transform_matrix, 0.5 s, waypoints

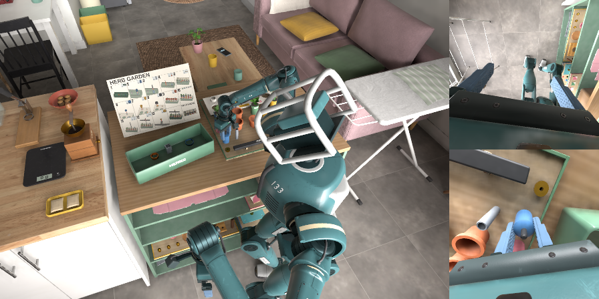R 240 -517 50, 0 0 -100, 71 70 0, 35. L 339 250 295, 0 0 -100, 0 -100 0, 110. Base. Camera 300 579 1174, -3 -66 -75, -100 7 -2
right matrix: -0.704 0.710 -0.002 0.240 0.710 0.704 -0.001 -0.517 0.001 -0.002 -1.000 0.050; gripper: 0.035
left matrix: 1.000 0.000 0.000 0.339 0.000 -1.000 0.000 0.250 0.000 0.000 -1.000 0.295; gripper: 0.110
base: 0.000 0.000 0.000

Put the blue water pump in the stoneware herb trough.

right matrix: -0.704 0.710 -0.001 0.249 0.710 0.704 0.000 -0.516 0.000 -0.001 -1.000 0.105; gripper: 0.000
